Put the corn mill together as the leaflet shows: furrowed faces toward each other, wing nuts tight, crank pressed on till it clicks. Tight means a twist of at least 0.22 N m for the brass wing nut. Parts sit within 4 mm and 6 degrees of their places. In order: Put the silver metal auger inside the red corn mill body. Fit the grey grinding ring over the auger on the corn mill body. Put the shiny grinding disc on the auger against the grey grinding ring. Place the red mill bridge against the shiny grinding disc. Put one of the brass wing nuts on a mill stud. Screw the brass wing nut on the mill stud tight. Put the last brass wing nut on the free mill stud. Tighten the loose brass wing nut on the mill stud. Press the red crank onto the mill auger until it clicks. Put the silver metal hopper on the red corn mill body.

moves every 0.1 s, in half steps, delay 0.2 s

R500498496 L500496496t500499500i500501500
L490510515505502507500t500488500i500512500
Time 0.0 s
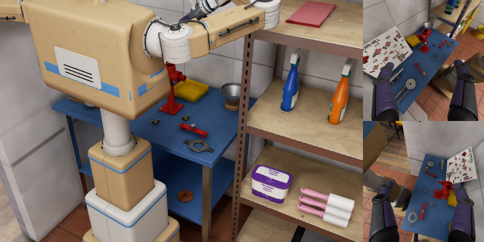C535 R492646609427563528531493595126t500426646i500574647e562604535 L381658655577562514521496402126t500575646i500426647e308614590

L473532543512506515500t500488500i500512500
L458548570521512527500t500490500i500511500
L450556587528516539500t500493500i500511500
L454562602529518546500t500494500i500511500
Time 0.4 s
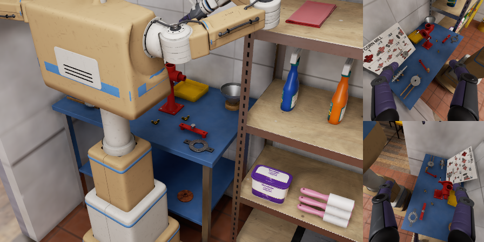C535 R492646609427563528531493595126t500426646i500574647e562604535 L377663662573567515517503402109t500563646i500437647e309612595

L472560608527518543500t500495500i500511500
L492562610524518541500t500494500i500511500
L506566611520518540500t500493500i500510500
L516568610516516538500t500492500i500504500
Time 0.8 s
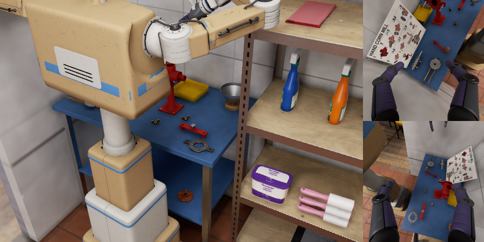C535 R492646610428563528531493595126t500426646i500574647e562604535 L368677685553582521499526403089t500556647i500450647e314610614

L525568603514514534500t500492500i500504500
L527566585513514528500t500492500
L525564567511512525500t500500499i500508499
L516544540508508519500t500490499i500524496
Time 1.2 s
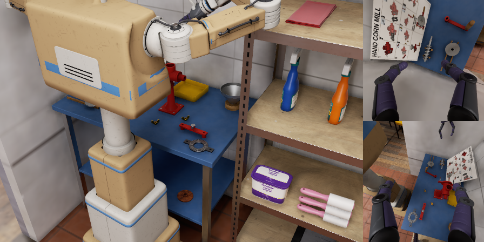C535 R492646610428563528531493595126t500426646i500574647e562604535 L372693709535590524479533408071t500546647i500457647e331619637

L506518515t500498500i500503500
Li500492501
hold
Li500493500
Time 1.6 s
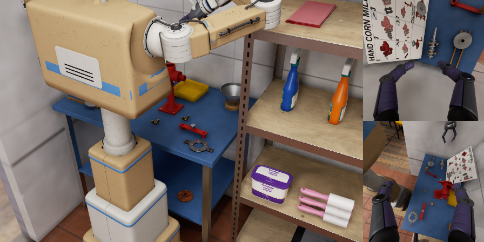C535 R492646609427563528531493595126t500426646i500574647e562604535 L374702716527593526470534411054t500540646i500469646e343624646

L502496496
hold
L505492492
hold
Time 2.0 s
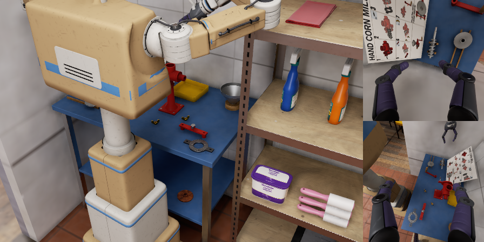C535 R492646609427563528531493595126t500426646i500574647e562604535 L374702716527593526471534411065t500541646i500459647e343624646

hold
hold
hold
hold
B497503496
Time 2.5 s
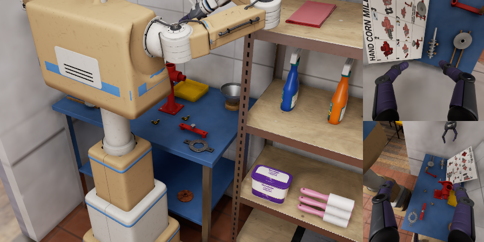C535 R492646609427563528531493595126t500426646i500574647e562604535 L374701716527593526471534411065t500541646i500459647e342624646

B490510486
B482519475
B476527466
B472532460
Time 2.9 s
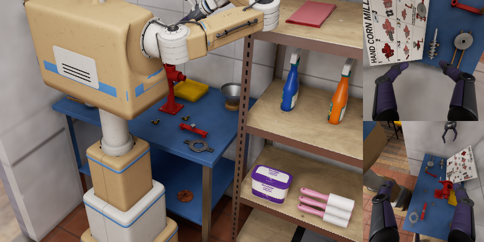C535 R491646607428563530533494594126t500426646i500574647e559604532 L377701717528593526468534412066t500541646i500459647e341624647

B470533458
B470532459
B473529463
B480522472
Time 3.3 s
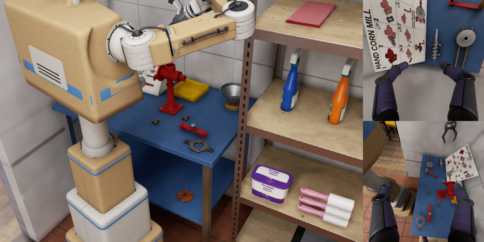C535 R479645598433563538544493589126t500426646i500574647e540604516 L378701721531592522458534416066t500541646i500459647e337624655

B488513483
hold
hold
hold
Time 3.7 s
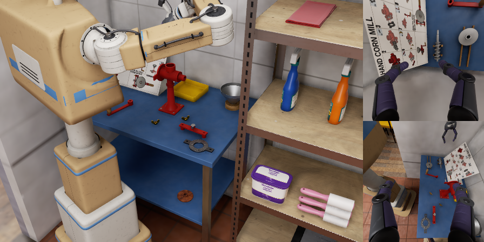C535 R472645594435563543551493586126t500426646i500574647e525604506 L381701723532593520452534419066t500541646i500459647e335624662

hold
hold
hold
hold
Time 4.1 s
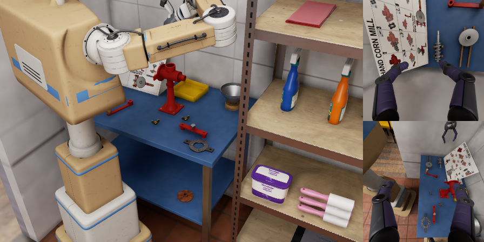C535 R473646594435563543551493586126t500426646i500574647e525604505 L381701723532593520452534419066t500541646i500459647e335624662

hold
hold
R498502496e499512508 L498502496
R496512496e501532510 L498512496e508522501
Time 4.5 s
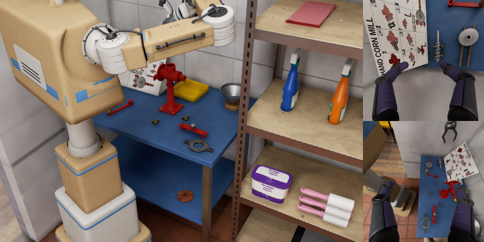C535 R473646594435563543551493586126t500426646i500574647e525604505 L381701723532593520452534419066t500541646i500459647e334624662

R498524496e501548512 L498522496e508538501
R500534496e501560512 L499532494e508548501
R500544496e501564512 L501542494e510552501
R500544496e499560512 L500544496e510548501
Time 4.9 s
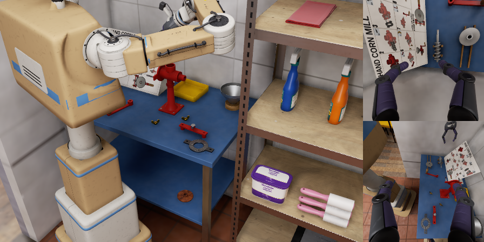C535 R473650594435563543551493586126t500426646i500574647e525610506 L381705723532592520452534419066t500541646i500459647e335628661

R498544496e499558510 L500544496e510548503
R498538496e499552510 L500536496e508548503
R498540496e499554510 L498538496e508550501
R498542496e499552510 L499540494e508548501
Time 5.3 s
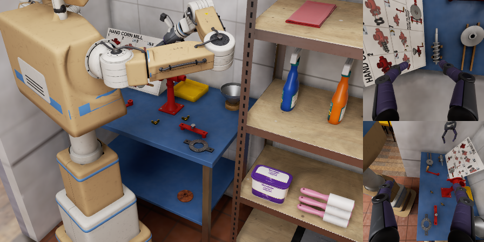C535 R473660594435563543551493586126t500426646i500574647e525623508 L381716723532593520452534419066t500541646i500459647e335639661

R498536496e499546508 L501534494e508542503
R500534496e499546508 L500534496e508544503
R500540496e497552510 L498538496e508548503
R500540496e497552510 L499540494e508548501
